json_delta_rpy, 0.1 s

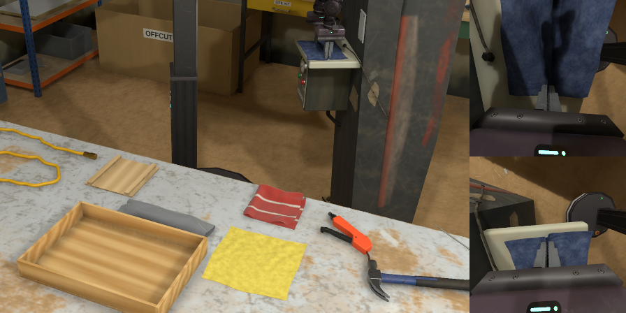R 484 -91 213, 1 0 -100, -100 1 -1, 3. L 486 93 214, 0 0 -100, -100 1 0, 3. Base. Camera -196 -2307 1114, 12 84 -53, 99 -12 3

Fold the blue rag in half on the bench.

{"right": {"grip": 0.04}, "left": {"grip": 0.04}}
